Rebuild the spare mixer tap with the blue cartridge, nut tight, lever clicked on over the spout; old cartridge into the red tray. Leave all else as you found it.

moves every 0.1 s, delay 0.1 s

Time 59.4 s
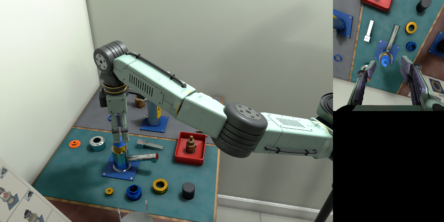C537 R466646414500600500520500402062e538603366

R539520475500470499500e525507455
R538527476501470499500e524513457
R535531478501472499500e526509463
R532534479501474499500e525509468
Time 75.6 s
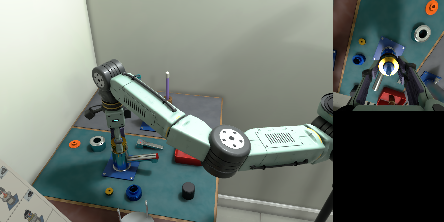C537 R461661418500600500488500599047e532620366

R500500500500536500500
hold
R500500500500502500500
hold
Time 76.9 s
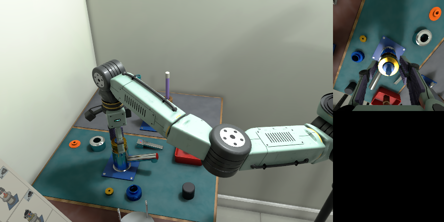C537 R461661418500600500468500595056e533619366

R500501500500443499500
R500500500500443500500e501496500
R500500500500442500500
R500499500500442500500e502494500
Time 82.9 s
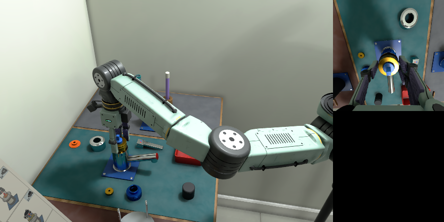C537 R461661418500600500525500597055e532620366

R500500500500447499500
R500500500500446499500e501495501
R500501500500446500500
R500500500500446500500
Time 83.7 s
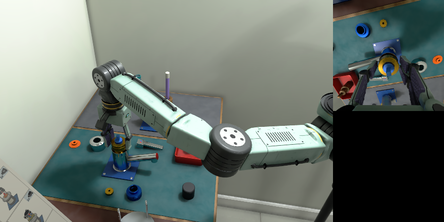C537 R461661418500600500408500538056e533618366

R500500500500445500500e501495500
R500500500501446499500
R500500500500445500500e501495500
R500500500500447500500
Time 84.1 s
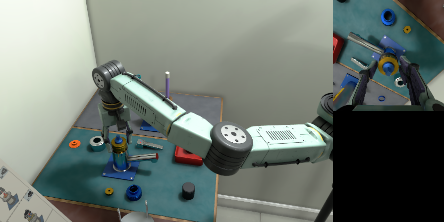C537 R461661418500600501412500452056e533617366

R500500500500447500500e502494500
R500500500501446499500
R500499500500446500500
R500500500500445500500e501495500
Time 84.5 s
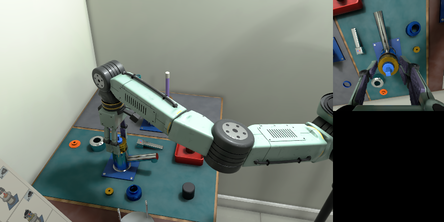C537 R461661418500600501471501404056e534615366

R500500500500446500500
R500500500500449499500
R500500500500467500500e500498501
hold
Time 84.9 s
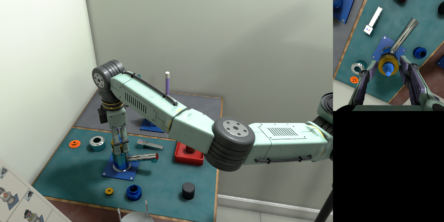C537 R461661418500600500542500409056e534614366

hold
hold
R500500500501500500460
R500500500501500500460
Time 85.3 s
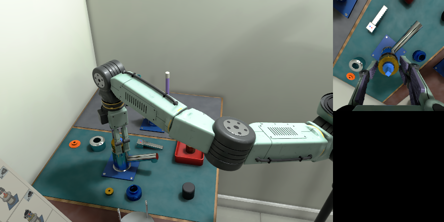C537 R461661418500600500546500411056e534613366

R500500500500501500460
R500500500500505500460
R500500500500522500490e499500501
R500500500500540500490
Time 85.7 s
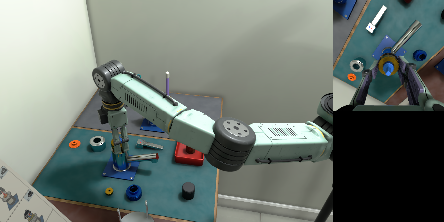C537 R461661418500600501544501410047e534613366

R500500500500550500490e500502500
R500500500500553500500
R500500500500553501500
R500500500500553501500e499504499
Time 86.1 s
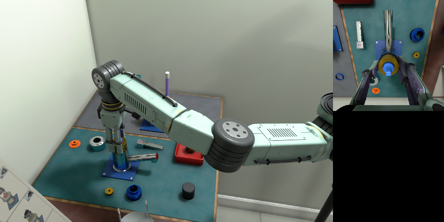C537 R461661418500600501471501404046e534615366

R500500500500552501500
R500500500500553501500
R500500500500553501500e499502500
R500500500500553501500
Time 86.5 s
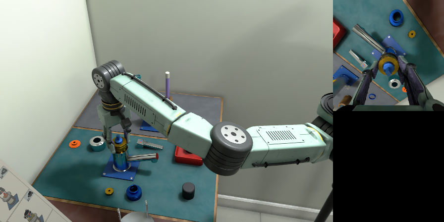C537 R461661418500600501413501450046e533617366

R500500500500554501500
R500500500500553501500e500502499
R500500500500547501500
R499500500500541501500
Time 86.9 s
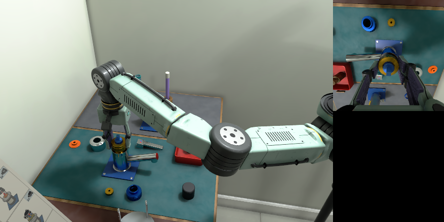C537 R461661418501600501403501524046e533618366

R499500500500535501500
R499500500500530501500e502500498
R499500500500526501500
R500500500500523501500
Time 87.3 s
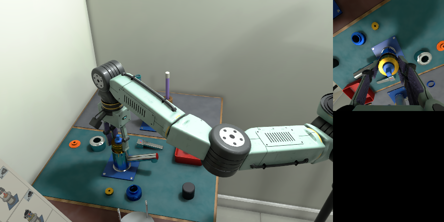C537 R461661418501600500422500562046e533619366

R501500501500522501500
R501500501501520501500
R500500500501519500500
R499500500500517500500
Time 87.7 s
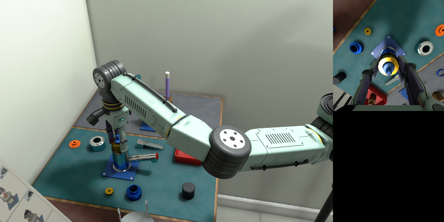C537 R461661418500600500442499581047e533620366

R499500500500514500500e500497501
R500500500500511500500
R500500500500507500500
hold
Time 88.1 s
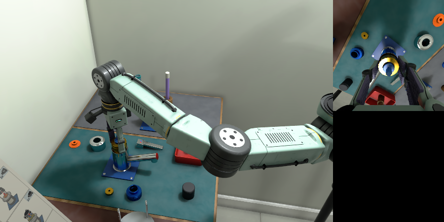C537 R461661418500600500458500591046e533619366

hold
R500500500500503500525
hold
hold
R500499500
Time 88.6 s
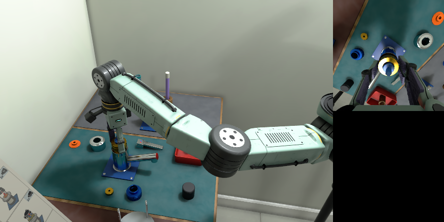C537 R461661418500600500460500591049e533619366

R500493500
R500484500
R500473500
R499465502500500501500
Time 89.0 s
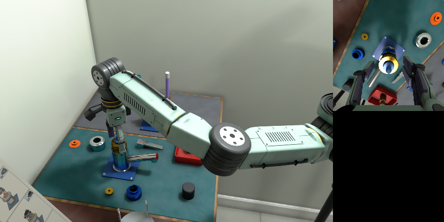C537 R461658418500600500461500592071e533618367

R492468509499502505500
R484477517497505510500e499483516
R478494524495507513500
R475506527494507515500
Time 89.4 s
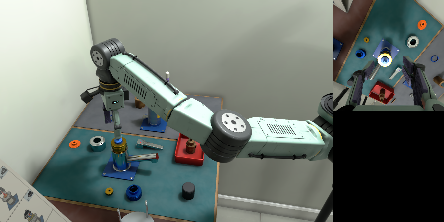C537 R458646421493600499464498593071e533612372

R475519527495508516500
R474527527495508516500
R475535526495508516500e494513506
R477538525495507514500
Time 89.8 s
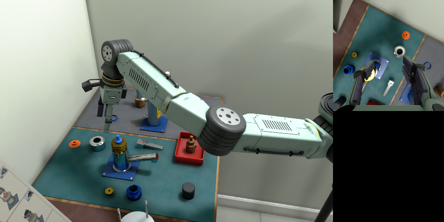C537 R448652433471596494475499597071e531614377

R482539520496506512500
R487537515498504509500
R493530508499503505500
R498521504
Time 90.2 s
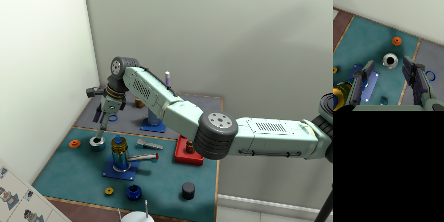C537 R441665441456590492482500598071e528620380

R500511500
hold
hold
hold
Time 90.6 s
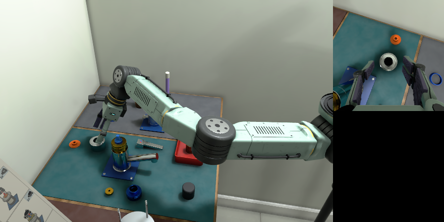C537 R440673442454588492484500599071e528623380

R497505500
R494512499
R494519499e498507503
R496521499e500507499
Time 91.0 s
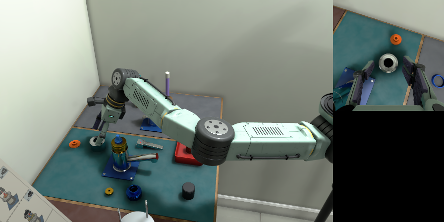C537 R439675442454588492484500599071e528625380

R498519499
R499514500
R500508500
hold
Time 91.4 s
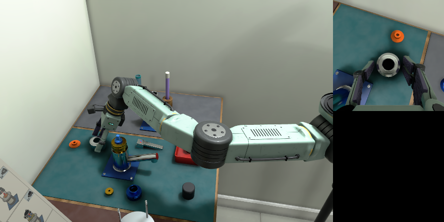C537 R437683442454588492484500599071e527628381

hold
hold
R500500500500500500460
R500499500500500500460
R500499500500500500460
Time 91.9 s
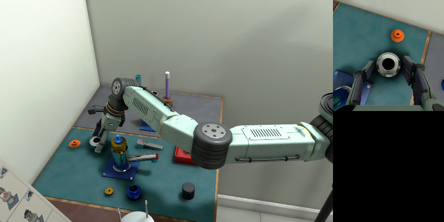C537 R437683442454588492484500599069e527628380

R500500500501500500460
R500500500500500500460
R500499500500500500490
R499493500500500500490
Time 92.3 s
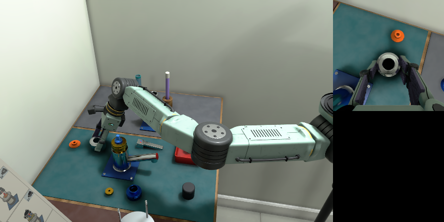C537 R437683442454588492484500599054e527628380

R500485499500500500490
R503474497500501500500
R507465494500502500500
R510459491500504500500e508478485
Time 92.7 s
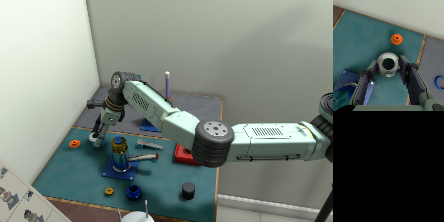C537 R438675441453588493485500599053e528626380

R513456489500505500500e510476482
R515455487500505500500e511476481
R516455486500506499500e512478481
R517456484500507499500e514479480
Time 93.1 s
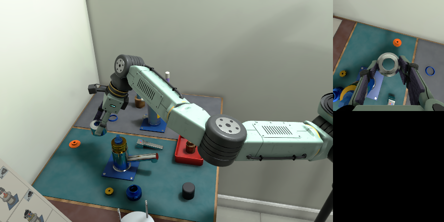C537 R444657436453588497492500600053e531616372

R519458482500508500500e516481477
R524463477500509500500
R528471474500510500500
R531490472500512499500
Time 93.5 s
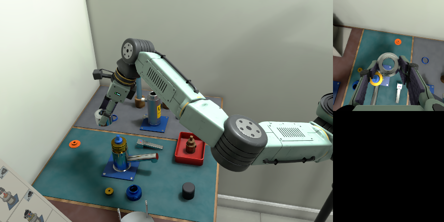C537 R452640428452588503505500600053e538608361

R529509473499512499500e524509459
R519525481500508499500e516515470
R509532491e508516482
R503530498
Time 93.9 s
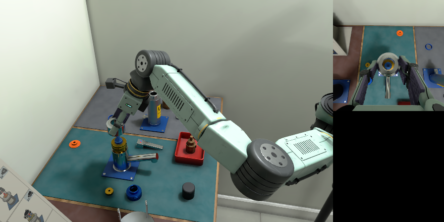C537 R462642418453588508518500598053e546611345

R500520500
R500510500
hold
hold
